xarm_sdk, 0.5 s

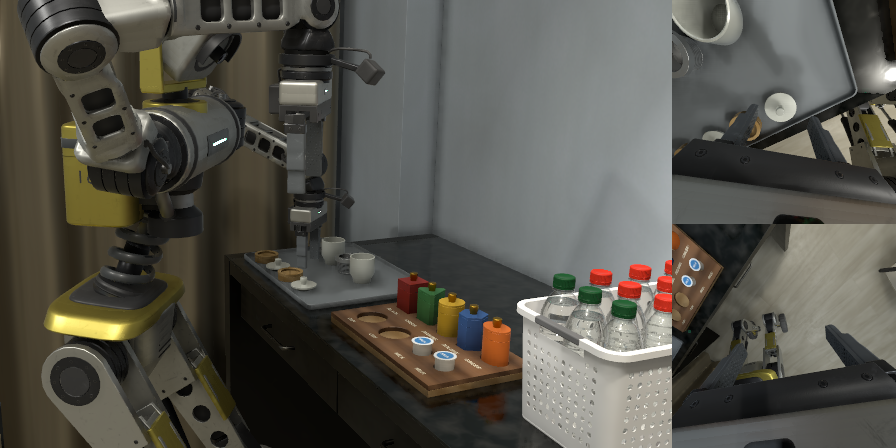R 304 -265 391, 0 0 -100, 0 -100 0, 110. L 188 424 78, 0 0 -100, -17 -99 0, 69. Base. Camera 485 -1259 576, -14 96 -24, 99 14 2
right.set_servo_cartesian([303.9, -264.9, 391.5, -179.9, 0.0, 0.0])
right.set_gripper_position(850)
left.set_servo_cartesian([187.8, 423.6, 77.8, 179.9, -0.1, -9.6])
left.set_gripper_position(534)
base.move(0.0, 0.0, 0.0)

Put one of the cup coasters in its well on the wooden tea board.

right.set_servo_cartesian([303.7, -264.9, 391.4, -179.9, 0.0, 0.0])
left.set_servo_cartesian([136.5, 490.5, 66.7, 179.9, 0.0, 6.3])
base.move(-0.2, 0.0, 0.0)
